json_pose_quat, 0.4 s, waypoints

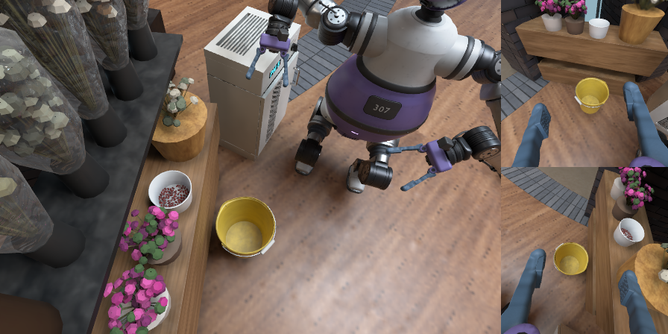R 350 -393 921, 71 9 -70, 15 -99 3, 100. L 455 56 833, 42 -76 -50, -76 -59 26, 100. Camera 988 -230 1500, -49 -15 -86, -36 93 4
{"right": {"position": [0.350, -0.393, 0.921], "rotation": [0.014, -0.918, -0.077, -0.388], "gripper": 0.100}, "left": {"position": [0.455, 0.056, 0.833], "rotation": [0.319, 0.803, -0.321, 0.387], "gripper": 0.100}}

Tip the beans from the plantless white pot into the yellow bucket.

{"right": {"position": [0.362, -0.400, 0.915], "rotation": [0.011, -0.919, -0.070, -0.388], "gripper": 0.060}, "left": {"position": [0.455, 0.056, 0.831], "rotation": [0.319, 0.803, -0.322, 0.387]}}
